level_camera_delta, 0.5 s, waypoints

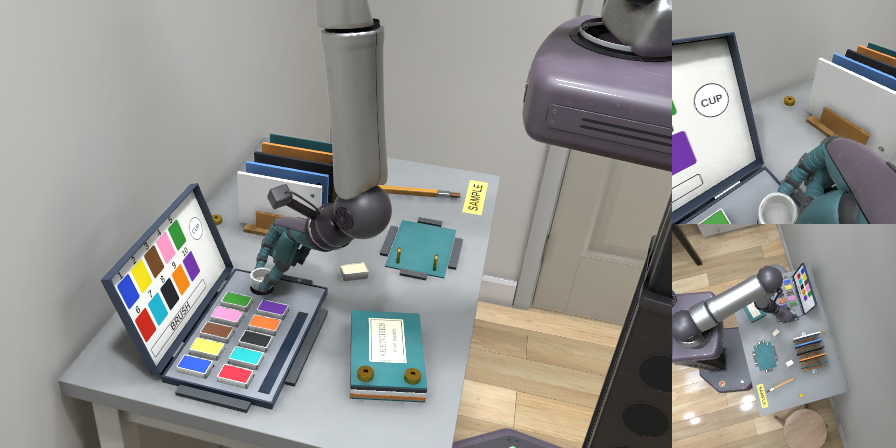R -83 669 885, -48 87 -12, -25 0 97, 19, tips 16 23 124, 15 70 125, 7 43 68, -10 41 61, -22 40 55. Base. Camera 705, 2 54 84, 100 -4 0

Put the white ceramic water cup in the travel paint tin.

R500512500500500500485t499504500i500496499m500500500r500500500l500500500 B500500500
